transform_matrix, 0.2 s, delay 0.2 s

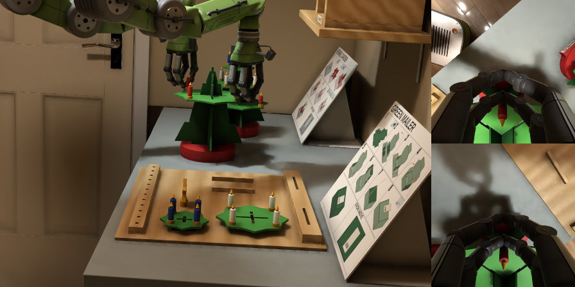R 630 -77 196, 1 -1 -100, -95 -30 -1, 0, tips 18 -7 146, 18 6 146, -18 7 147, -18 -6 147. L 557 152 196, 1 1 -100, 95 30 1, 0, tips 18 8 146, 18 -5 146, -18 -7 147, -18 7 147. Base. Camera -472 -1653 578, 52 81 -26, 85 -53 6
right matrix: 0.301 -0.954 0.013 0.630 -0.954 -0.301 -0.009 -0.077 0.012 -0.010 -1.000 0.196; gripper: 0.000; thumb: 0.018 -0.007 0.146; index: 0.018 0.006 0.146; middle: -0.018 0.007 0.147; ring: -0.018 -0.006 0.147
left matrix: -0.305 0.952 0.009 0.557 0.952 0.305 0.011 0.152 0.007 0.012 -1.000 0.196; gripper: 0.000; thumb: 0.018 0.008 0.146; index: 0.018 -0.005 0.146; middle: -0.018 -0.007 0.147; ring: -0.018 0.007 0.147
base: 0.000 0.000 0.000

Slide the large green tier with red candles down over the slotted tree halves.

right matrix: 0.302 -0.953 0.013 0.628 -0.953 -0.302 0.001 -0.074 0.003 -0.012 -1.000 0.143; thumb: 0.018 -0.005 0.144; index: 0.018 0.003 0.145; middle: -0.018 0.002 0.144; ring: -0.018 -0.001 0.144
left matrix: -0.304 0.953 0.015 0.557 0.953 0.304 0.001 0.149 -0.003 0.015 -1.000 0.144; thumb: 0.018 0.005 0.144; index: 0.018 -0.001 0.145; middle: -0.018 -0.001 0.144; ring: -0.018 0.001 0.144
